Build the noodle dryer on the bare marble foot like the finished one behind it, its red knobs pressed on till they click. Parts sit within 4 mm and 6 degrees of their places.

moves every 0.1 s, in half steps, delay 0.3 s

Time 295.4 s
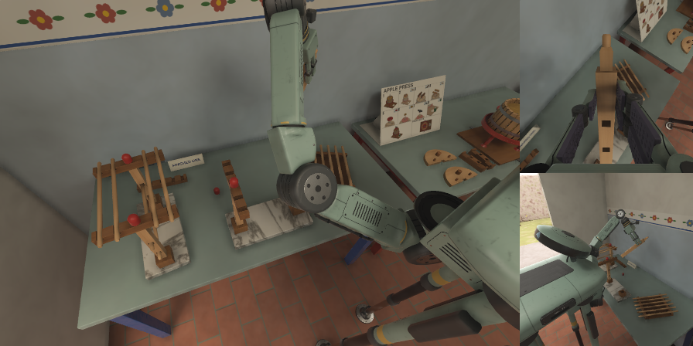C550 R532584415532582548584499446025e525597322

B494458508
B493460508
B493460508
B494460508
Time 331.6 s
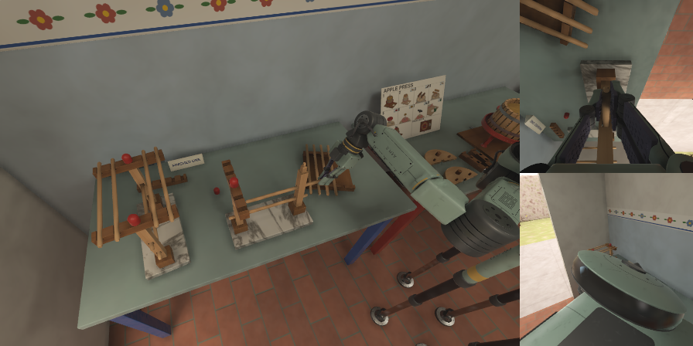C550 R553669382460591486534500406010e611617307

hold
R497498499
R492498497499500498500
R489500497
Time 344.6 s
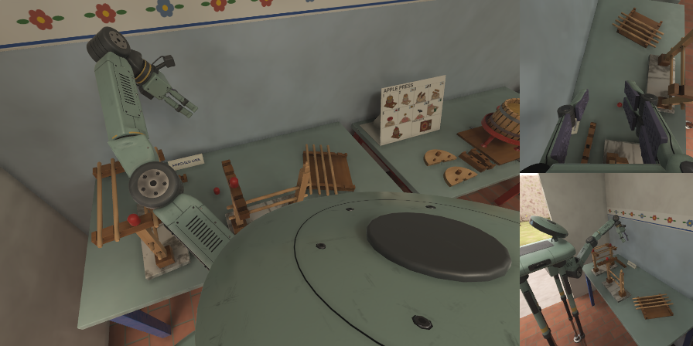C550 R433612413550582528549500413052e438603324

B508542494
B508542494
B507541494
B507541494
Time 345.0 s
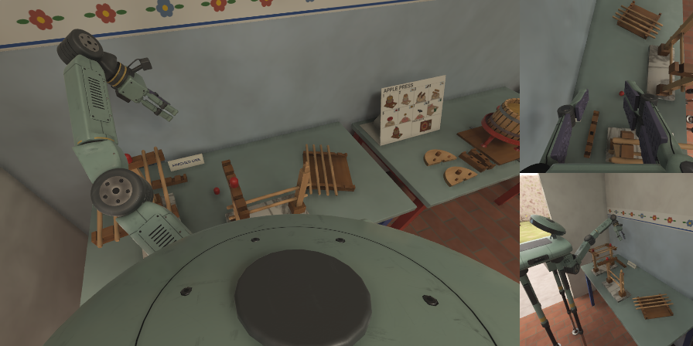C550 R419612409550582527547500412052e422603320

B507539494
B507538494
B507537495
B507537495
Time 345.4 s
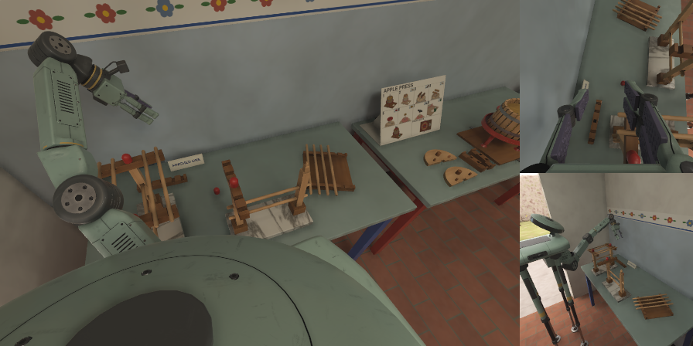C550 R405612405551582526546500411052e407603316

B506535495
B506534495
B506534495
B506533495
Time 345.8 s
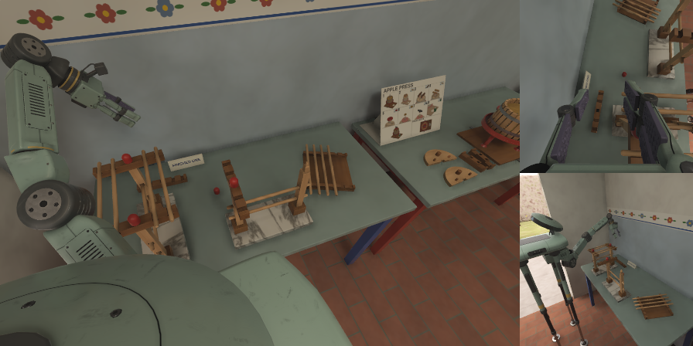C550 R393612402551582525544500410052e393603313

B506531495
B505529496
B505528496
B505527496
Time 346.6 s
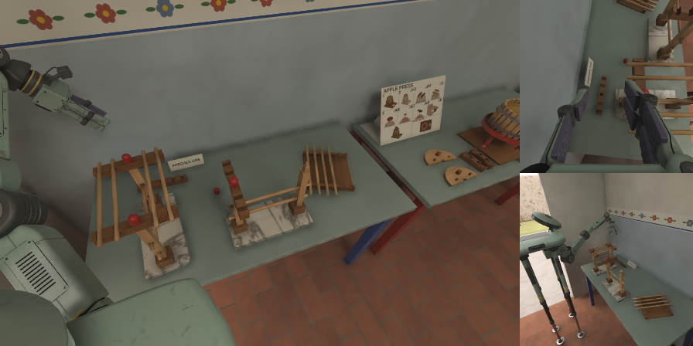C550 R373612397552582524542500409052e370603308

B504520497
B503518497
B503517497
B503516498
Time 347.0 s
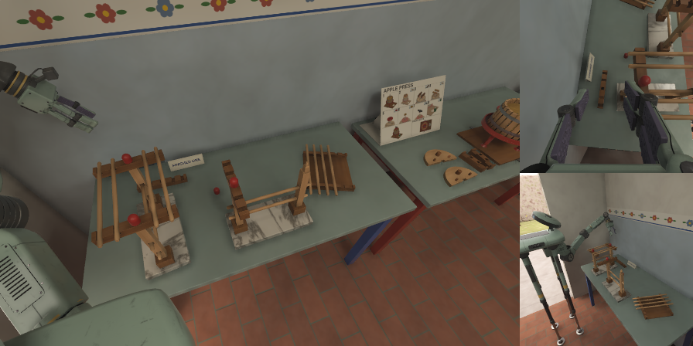C550 R365612396552582524541500409052e362603306

B503515498
B502513498
B502511498
B501509499
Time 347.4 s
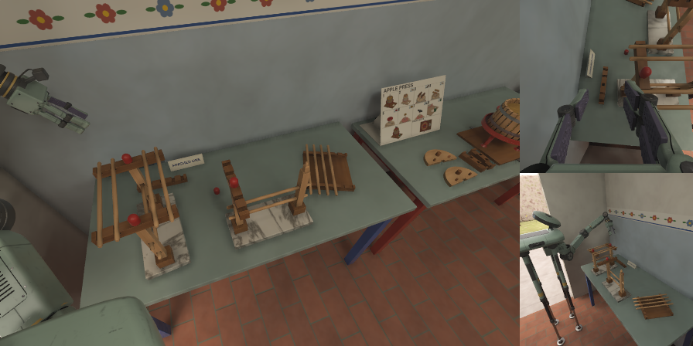C550 R360612395552582523540500408052e357603306

B501508499
B501507499
B501505499
B501503500
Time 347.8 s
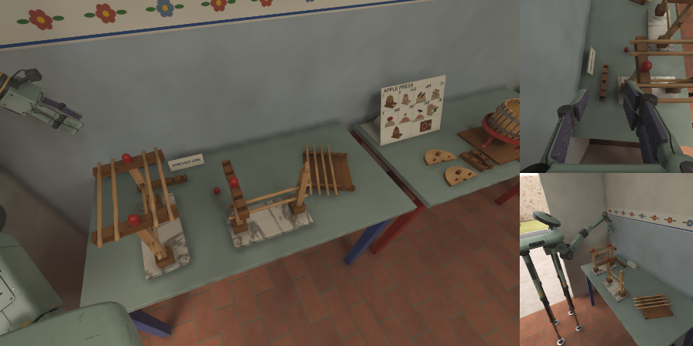C550 R356612394552582523540500408052e352603305

hold
hold
hold
R518504513499502503500
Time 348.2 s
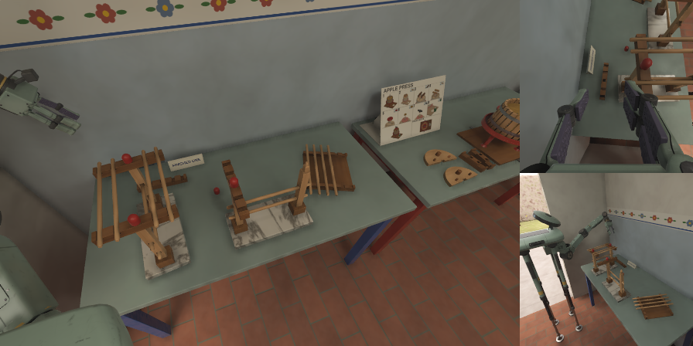C550 R355612393552582523540500408052e350603304

R534518525497504504500
R538554530498504505500
R533586528497506506500
R523602522497506506500
R523608517498504505500
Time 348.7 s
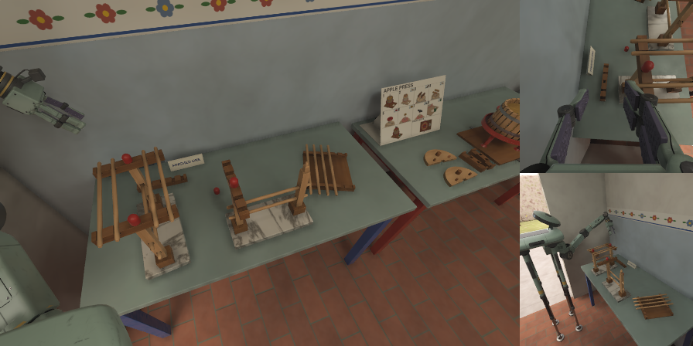C550 R360615397551583521538500407052e351605307

R518608513499502503500
R514608510499504503500
R512608510
R511610508499502503500
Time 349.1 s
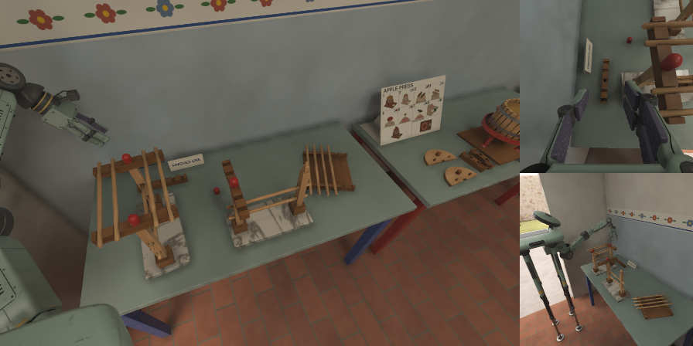C550 R365637401548586518534500406052e346617306

R508610507499502503500
R508608507499502503500
R507610505499502503500
R505604504499502503500
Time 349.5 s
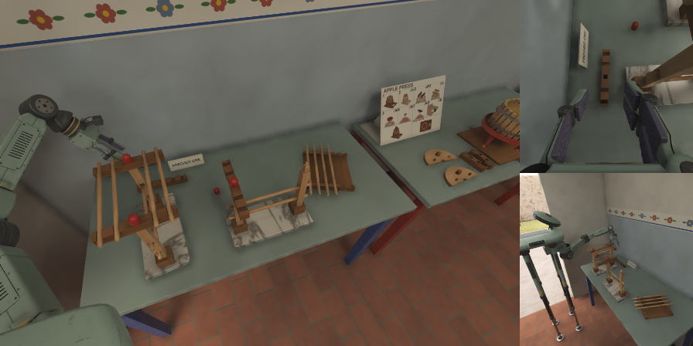C550 R368658403547587516533500406052e343625305

R505598504499502503500
R505584504
R504552503
hold
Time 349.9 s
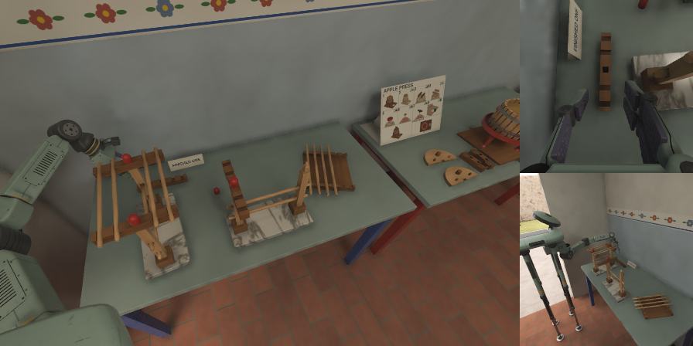C550 R369684405545588515531500405052e342639306

hold
hold
R498522501
R499544503
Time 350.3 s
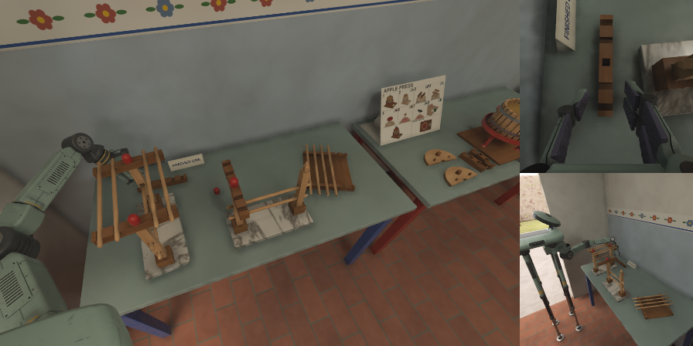C550 R370693405545588514530500405052e342643306

R501556502
R501550502
R500538500
R500528500
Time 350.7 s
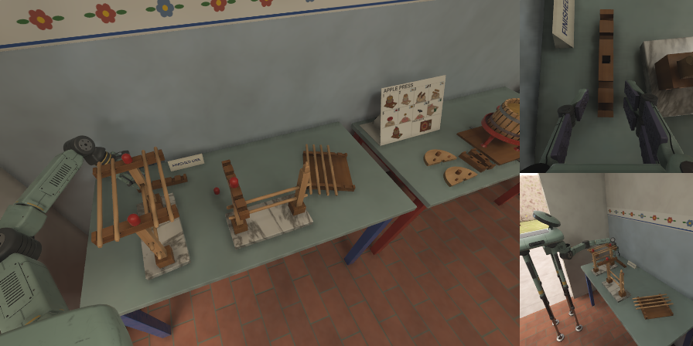C550 R370699405545588514530500405052e342647306

hold
R500504500501502502500
R500500500501502502465
R500500500500500500500
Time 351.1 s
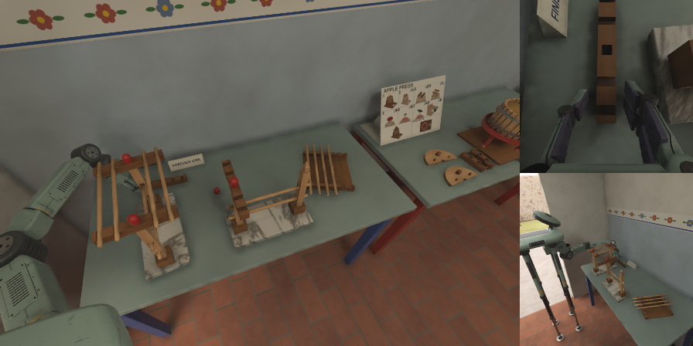C550 R370707405545588514531500405052e343650306

hold
hold
hold
hold
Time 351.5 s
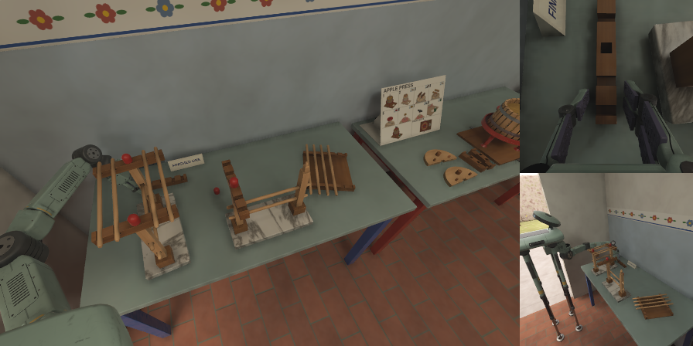C550 R370707405545588514530500405044e343650306

hold
hold
R500496500
R500476500
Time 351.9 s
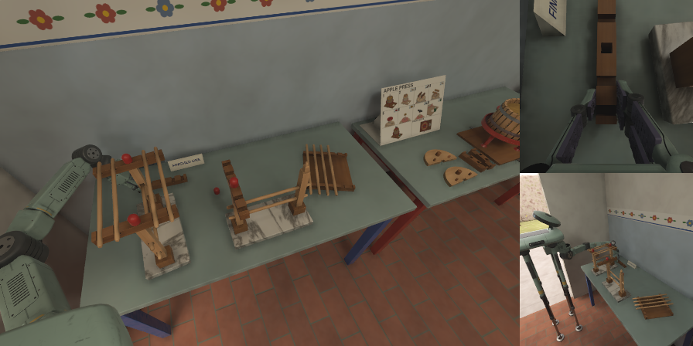C550 R370707405545588514530500405027e343650306

R500450500
R500424500
R501408497
R503398496e497442499
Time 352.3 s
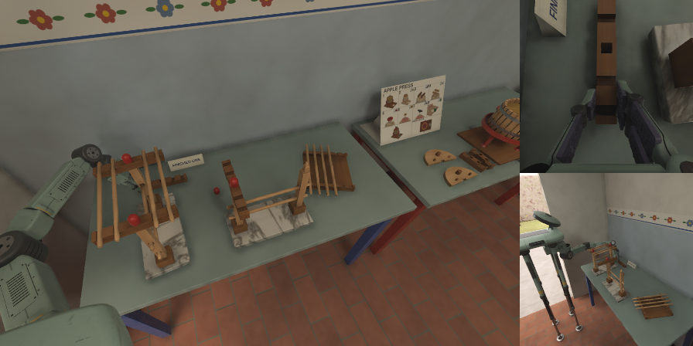C550 R370704405544588514530500405027e342647306

R502390495
R503390494
R503394494
R503392494
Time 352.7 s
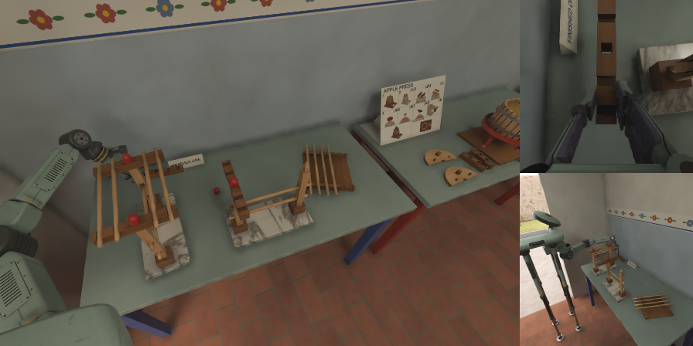C550 R370683405544589514530500405027e342635306

R502392495
R503392494
R503392494
R503390494
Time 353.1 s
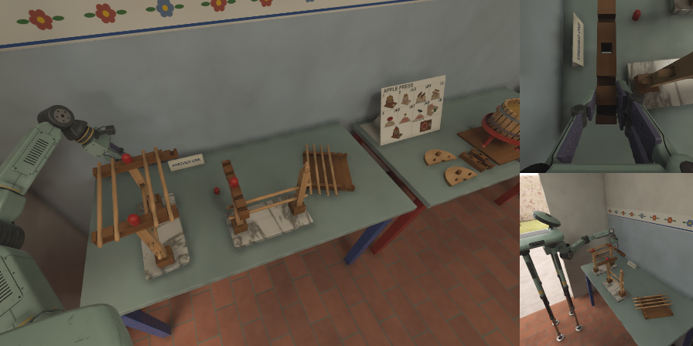C550 R371659403544588514530500405027e344623307

R503390494
R503390494
R503392494
R502410495
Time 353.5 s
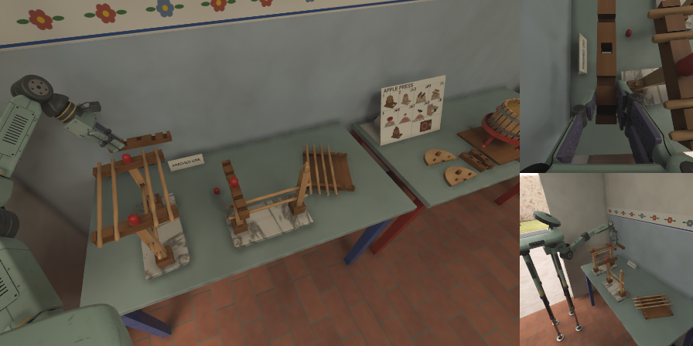C550 R371636402545588514530500405027e351612309

R503432496
R502464499
hold
hold
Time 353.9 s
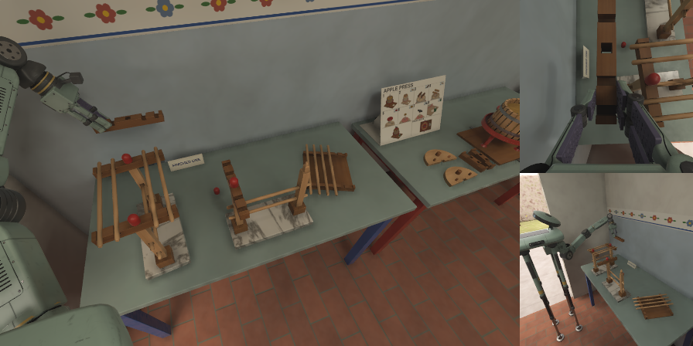C550 R372615401545588514530500405027e362601314

hold
hold
hold
hold
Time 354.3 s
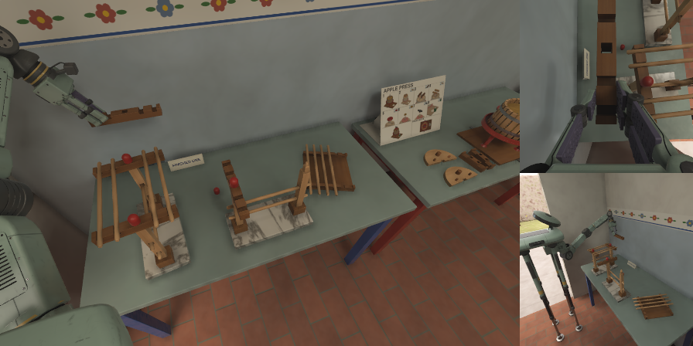C550 R372612400545588514530500405027e363600314

B500497501
B499494502
B499491503
B498488504
B498485505
B498482505
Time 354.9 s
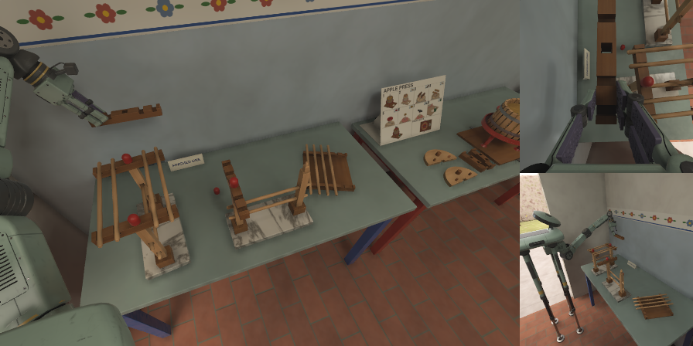C550 R373612401545588514530500405027e365600315

B497479506
B497476507
B497473508
B496471509
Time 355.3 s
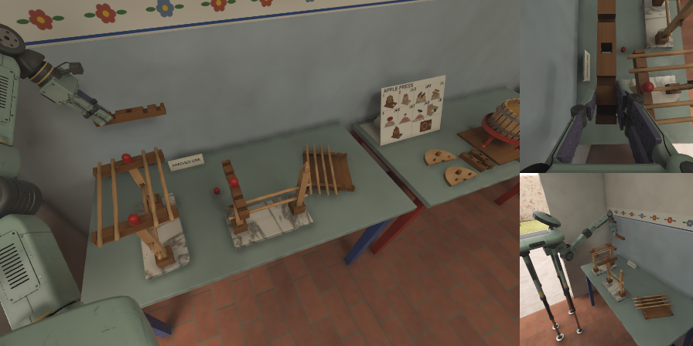C550 R377612402544588515532500405027e370600316

B496468510
B496467511
B496464511
B495463511
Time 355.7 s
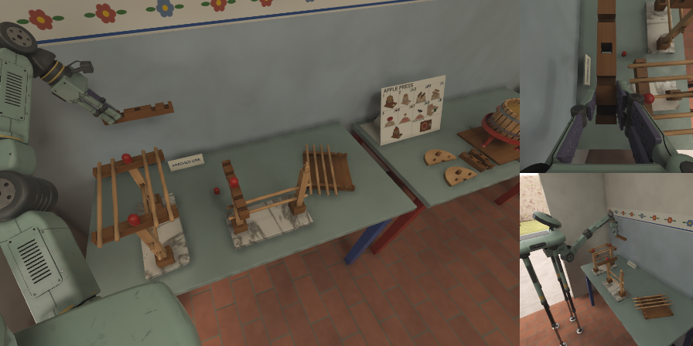C550 R383612404544588516534500406027e379600317

B495461512
B495459513
B495458513
B494456514
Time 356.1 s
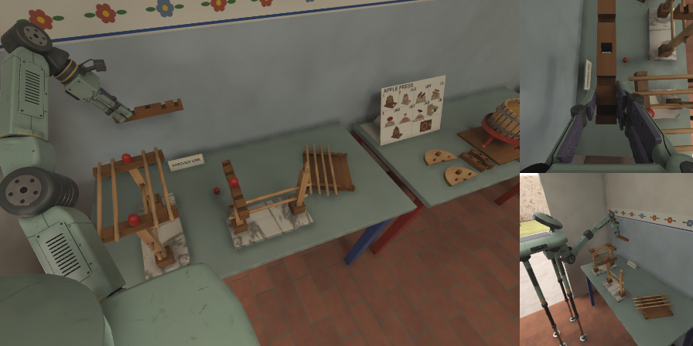C550 R391612406543588518537500407027e390600320

B494456514
B494455514
B495455513
B495455514
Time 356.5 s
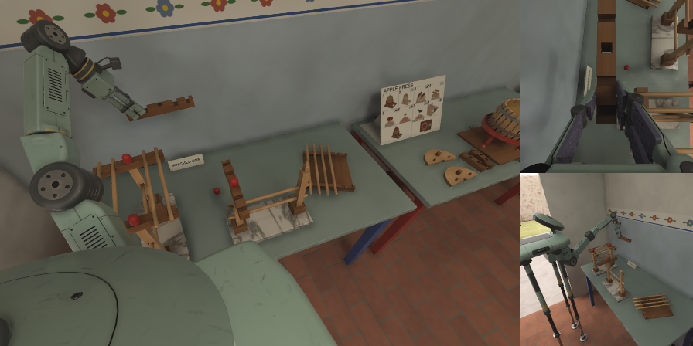C550 R401612410543588519541500409027e404600323

B495455514
B494455514
B494455514
B494455514
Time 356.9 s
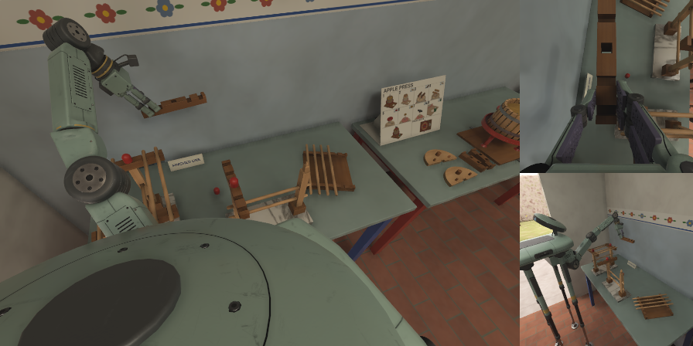C550 R411612414542588521545500411027e417600328

B495457513
B495457513
B495458513
B495459513
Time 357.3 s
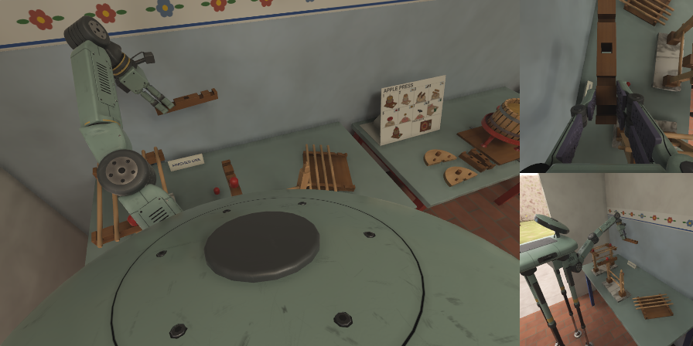C550 R421612418541588523549500413027e431600332

B495462512
B495464511
B496465511
B496467510
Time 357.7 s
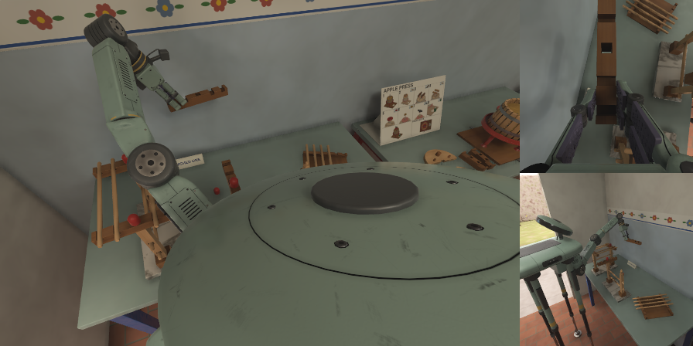C550 R429612423540588524552500415027e442600337

B496469510
B496471509
B497474508
B497478507
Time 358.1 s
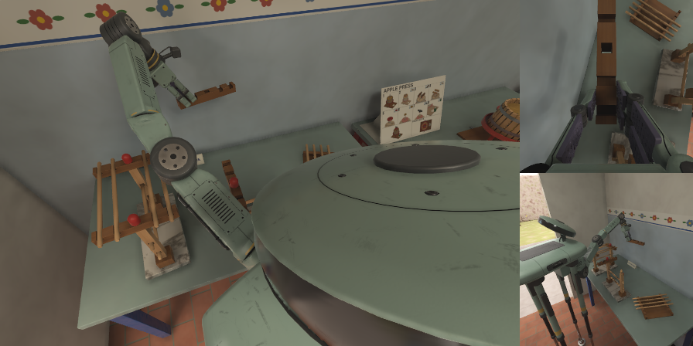C550 R436612426539588525554500416027e450600341

B497481506
B498483505
B498485504
B499489504
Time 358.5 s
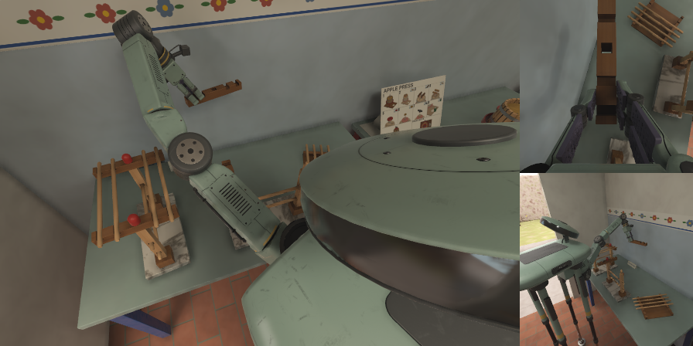C550 R441612430538588526557500418027e459600345

B499492503
B499495501
hold
hold
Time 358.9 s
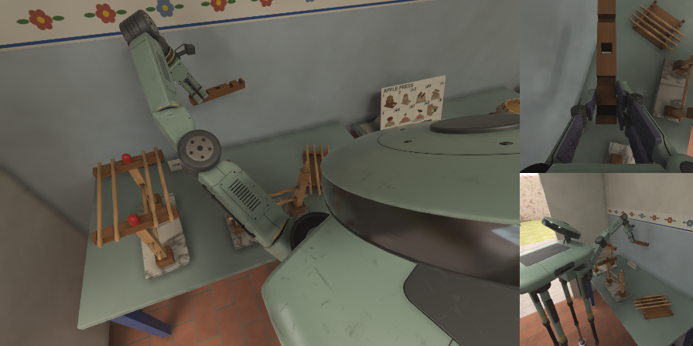C550 R444612431538588527558500418027e462600346

hold
R520492474500512500500
R545488447500524500500
R560486428502532499500
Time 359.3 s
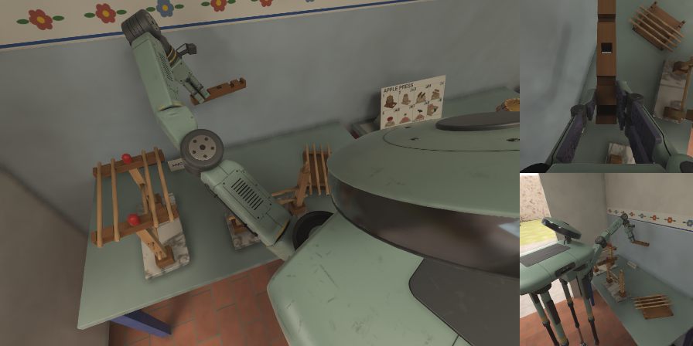C550 R445612431538588527558500418027e462600347

R567490422501538497500
R575492423499540498500
R577492426499540498500
R582492428498542496500
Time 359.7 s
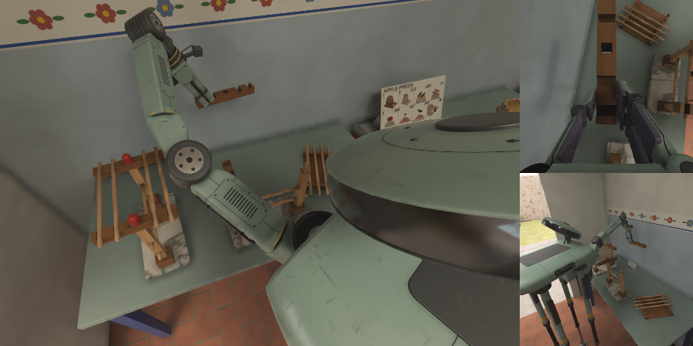C550 R454610420542589520542501409027e454601332

R585492429498544496500
R586496435499544498500e492504480
R587498439499544498500e494502485
R592500443499546498500e500498496
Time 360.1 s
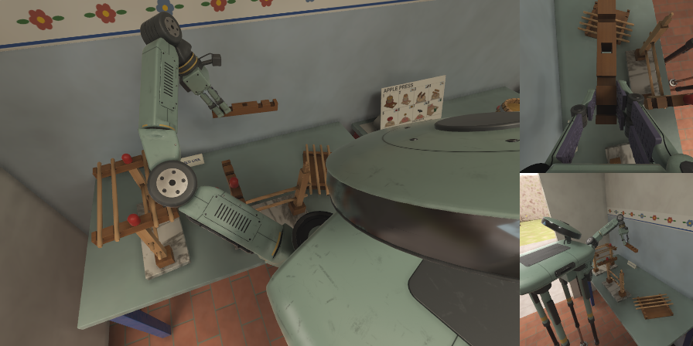C550 R471609404546589507513501401027e450603324

R593502449499548498500e503496505
R594508455499550498500e507494517
R598512462499554498500e510496533
R594516473499556498500e516498548
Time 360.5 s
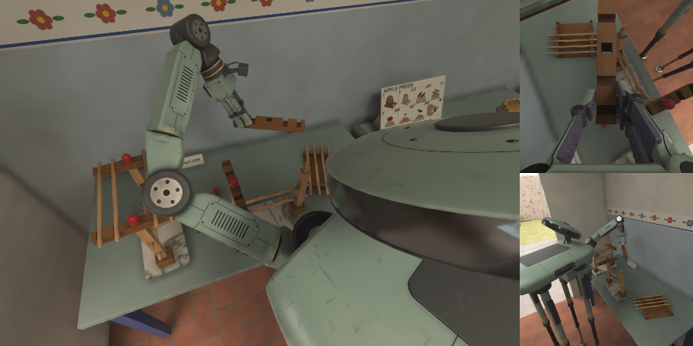C550 R487609392546589493484501401027e449603321

R585522485499554498500e521496557
R580528497499556498500e526494563
R571534510499556498500e534488566
R557540527499554498500e541484565
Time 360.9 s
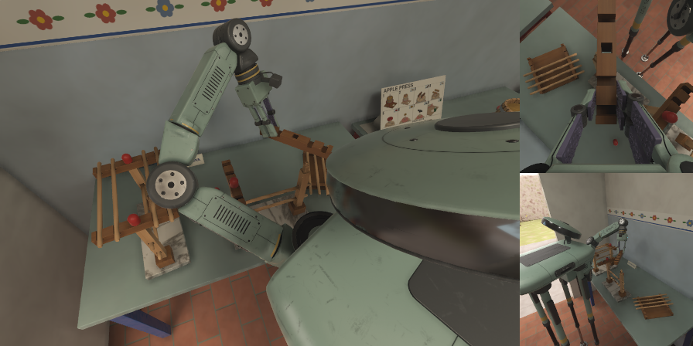C550 R509612383538589474444500417027e453602330

R545544538500552500500e546480562
R531542542502544499500e545480551
R520538539502536499500e538482539
R508522525502520499500e523488522
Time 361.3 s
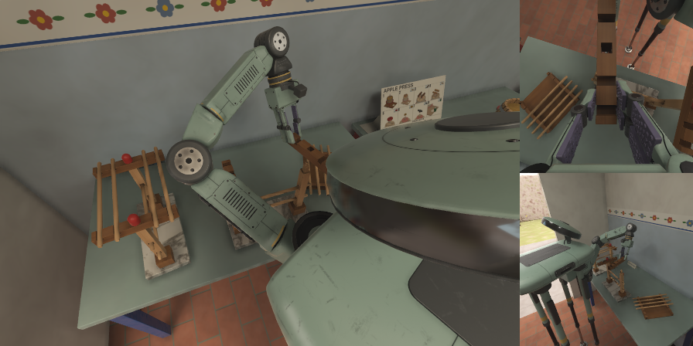C550 R524620387525588460415500447027e462599344

hold
hold
hold
R500500500
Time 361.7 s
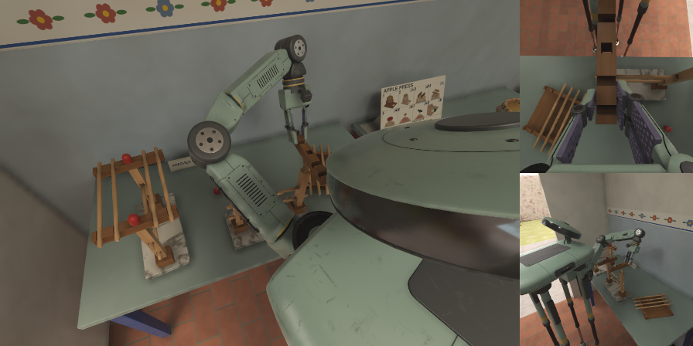C550 R528626393515588456406500467027e467596350

R500504500
R502508499
R502512499
R500512500
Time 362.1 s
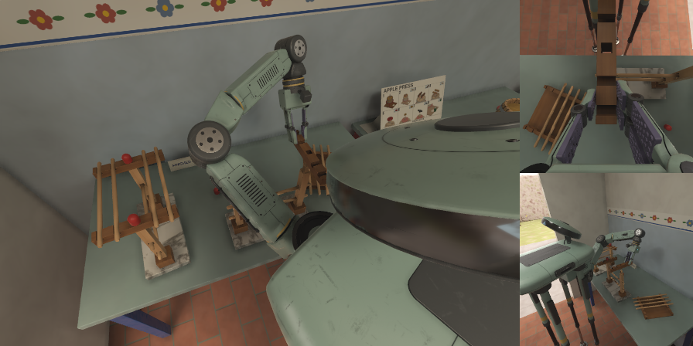C550 R527626393516589456406500467027e467596349

R500510500
R501510502
R501510502
R500512500
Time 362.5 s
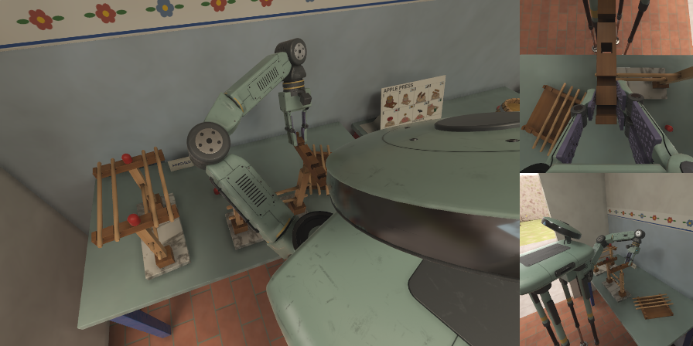C550 R528629393516589456406500467027e466598349

R500512500
R500510500
R500510500
R500510500
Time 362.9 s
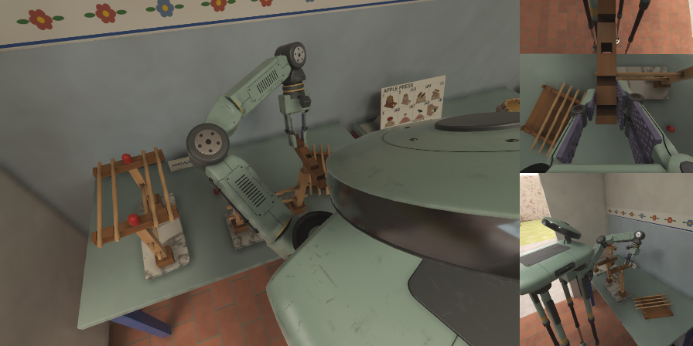C550 R528631393516589456406500467027e466599350

R500510500
R500512500
R500512500
R500510500
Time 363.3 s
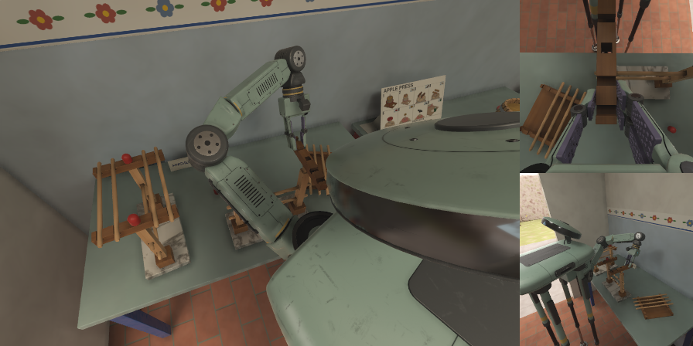C550 R528634393516589456406500467027e465600350

R500510500
R500510500
R500512500
R500512500e499498498
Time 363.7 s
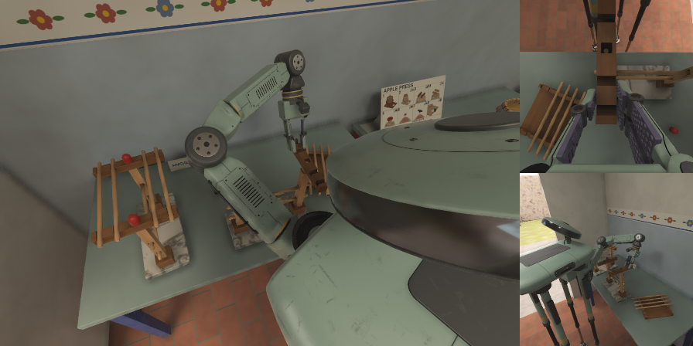C550 R528636393516589456406501467027e465601350

R500510500
R500508500
R500510500
R499510498
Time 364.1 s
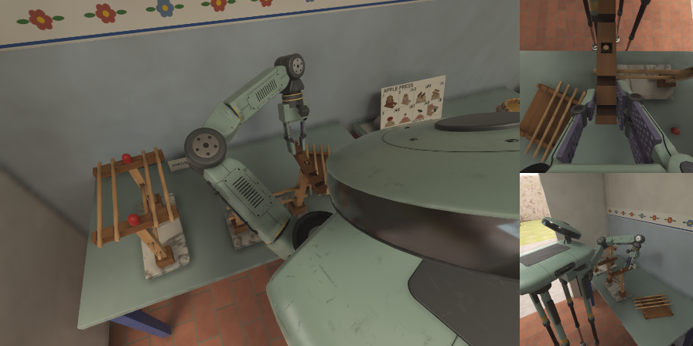C550 R528639393516588456406500467027e464602350

R499506498
R500502500
hold
hold
